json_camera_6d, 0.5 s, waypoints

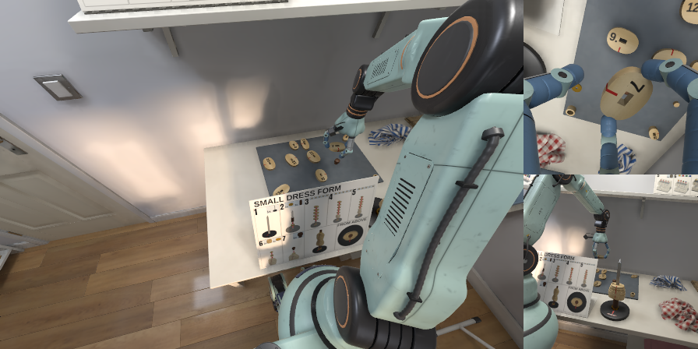R 298 -102 674, 0 61 79, -3 -79 61, 64, tips 0 -37 146, 37 19 147, -37 19 147. Base. Camera 725, 0 -57 -82
{"arm": {"position": [0.298, -0.102, 0.674], "rotation": [-0.999, 0.026, -0.019, -0.032, -0.791, 0.610], "gripper": 0.064, "thumb": [0.000, -0.037, 0.146], "index": [0.037, 0.019, 0.147], "middle": [-0.037, 0.019, 0.147]}, "base": [0.000, 0.000, 0.000]}

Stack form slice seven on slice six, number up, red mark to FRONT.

{"arm": {"position": [0.432, -0.067, 0.523], "rotation": [-0.998, 0.059, -0.034, -0.068, -0.782, 0.620], "gripper": 0.049, "thumb": [0.000, -0.036, 0.146], "index": [0.030, 0.017, 0.146], "middle": [-0.030, 0.018, 0.146]}, "base": [0.000, 0.000, 0.000]}
